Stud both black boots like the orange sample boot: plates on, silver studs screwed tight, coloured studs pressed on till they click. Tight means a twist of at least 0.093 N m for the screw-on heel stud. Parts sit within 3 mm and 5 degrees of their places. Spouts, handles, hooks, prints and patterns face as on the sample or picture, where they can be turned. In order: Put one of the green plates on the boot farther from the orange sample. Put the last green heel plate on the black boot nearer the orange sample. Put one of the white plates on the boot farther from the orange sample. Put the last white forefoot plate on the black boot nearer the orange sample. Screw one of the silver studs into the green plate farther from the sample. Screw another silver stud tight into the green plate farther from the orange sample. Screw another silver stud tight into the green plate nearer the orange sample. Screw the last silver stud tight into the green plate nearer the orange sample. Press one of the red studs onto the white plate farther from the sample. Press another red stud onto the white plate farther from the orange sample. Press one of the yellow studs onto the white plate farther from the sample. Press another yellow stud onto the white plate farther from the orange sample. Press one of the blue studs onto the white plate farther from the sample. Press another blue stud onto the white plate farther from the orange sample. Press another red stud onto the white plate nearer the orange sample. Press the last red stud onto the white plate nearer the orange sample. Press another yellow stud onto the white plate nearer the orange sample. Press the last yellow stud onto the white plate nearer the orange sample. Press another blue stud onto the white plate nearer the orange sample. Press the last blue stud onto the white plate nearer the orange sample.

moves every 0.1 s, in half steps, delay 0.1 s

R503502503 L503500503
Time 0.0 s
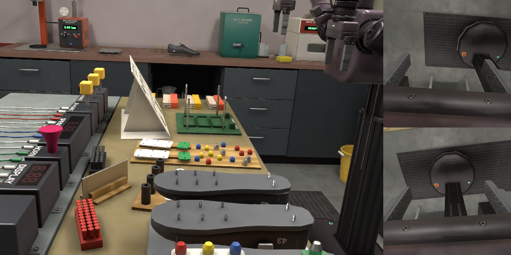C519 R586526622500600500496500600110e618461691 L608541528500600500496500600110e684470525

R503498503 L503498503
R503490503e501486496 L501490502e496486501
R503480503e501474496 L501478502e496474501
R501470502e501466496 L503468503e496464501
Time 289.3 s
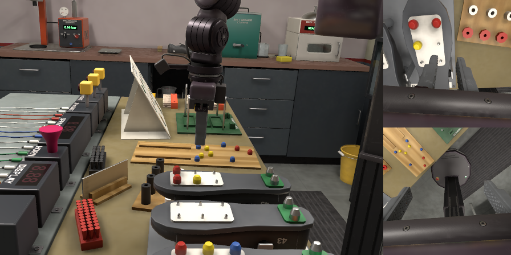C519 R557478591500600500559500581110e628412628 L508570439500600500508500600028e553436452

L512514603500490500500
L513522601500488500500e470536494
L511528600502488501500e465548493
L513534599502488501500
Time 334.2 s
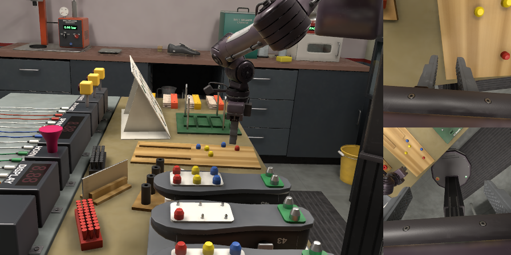C519 R557477591500600500559500581110e628413628 L537601522500600500518500598027e551512452

L532530591e478558583
L529528578e483544574
L523526562
L519522546
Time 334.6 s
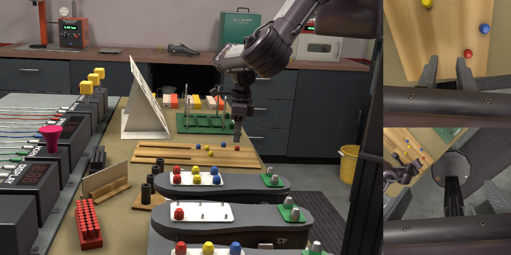C519 R556478591500600500559500581110e628412628 L543608543500600500518500598027e548527470

L513518530
L508514517
L506508508
hold
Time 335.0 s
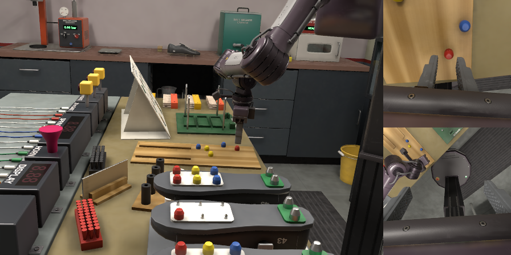C519 R557477591500600500559500581110e628412628 L545612550500600500518500598027e549532477

hold
L502510499500498500500
L500520500
L500526500
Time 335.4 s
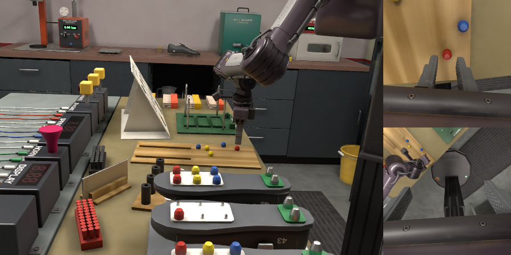C519 R556478591500600500559500581110e628412628 L545613551500600500518500598027e550532477

L502528501
L504524499500498500500
L504516499
hold
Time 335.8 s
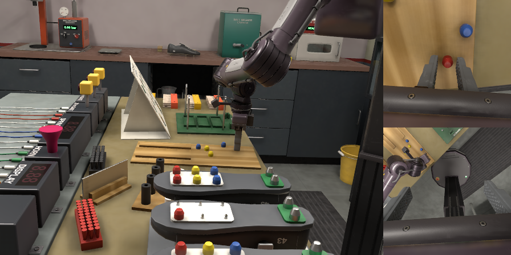C519 R556478591500600500559500581110e628412628 L545619551500600500517500599027e551533477

hold
hold
L502502501499500502473
hold
L504500501500500500500
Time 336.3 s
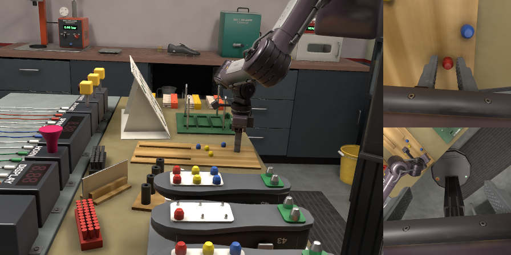C519 R557478591500600500559500581110e628412628 L545620551500600500516500599027e551533477

hold
hold
hold
hold
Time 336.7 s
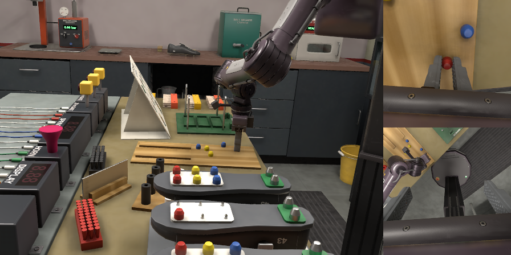C519 R557478591500600500559500581110e628412628 L545620551500600500516500599016e551533477

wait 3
L502490494
L498480483
L494472469
L489466456
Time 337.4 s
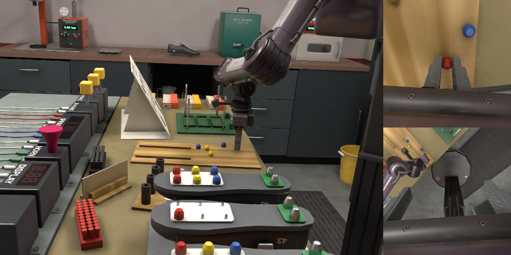C519 R557478591500600500559500581110e628412628 L545617549500600500516500599015e550532475

L484462436
L479458424
L477456415
L474458410
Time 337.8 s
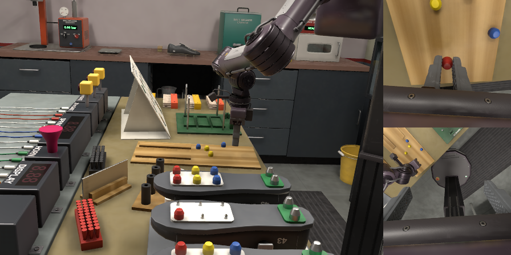C519 R556478591500600500559500581110e628412628 L541609536500600500516500599015e548522463

L473460406
L473462406
L473464406
L473466406
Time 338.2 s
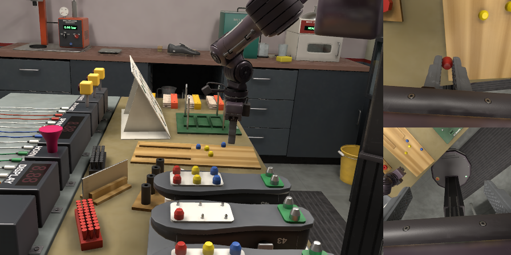C519 R556478591500600500559500581110e628412628 L534599515500600500516500599015e545497448

L472466404
L470468401e488364522
L468470401e500394525
L470472401
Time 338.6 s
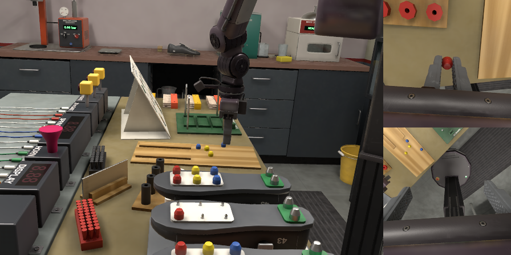C519 R556478591500600500559500581110e628412628 L528592493500600500516500599015e540461449

L473474400
L471476399
L473478400
L473480400
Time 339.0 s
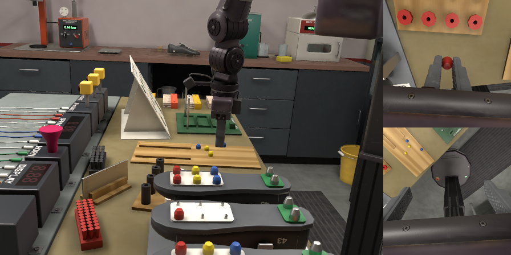C519 R557478591500600500559500581110e628412628 L521586471500600500516500599015e543444455

L473484400
L473486400
L473486400e491518496
L473488400e487526495
